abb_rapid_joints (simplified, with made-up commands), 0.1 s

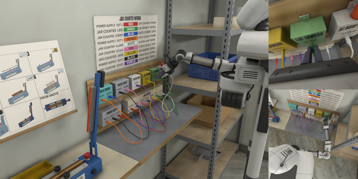R joints 94 95 -77 106 -99 61 25, 749 -341 236, 68 -11 -72, -17 -99 -1, 11. Torso joints 623. Base. Camera 174 1096 654, 45 -83 -32, -88 -47 -1
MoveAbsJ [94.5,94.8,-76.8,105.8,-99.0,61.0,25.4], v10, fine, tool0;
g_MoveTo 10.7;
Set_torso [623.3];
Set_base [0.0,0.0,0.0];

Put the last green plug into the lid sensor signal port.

MoveAbsJ [93.2,94.8,-77.2,104.4,-99.4,60.5,25.3], v60, fine, tool0;
g_MoveTo 0.3;
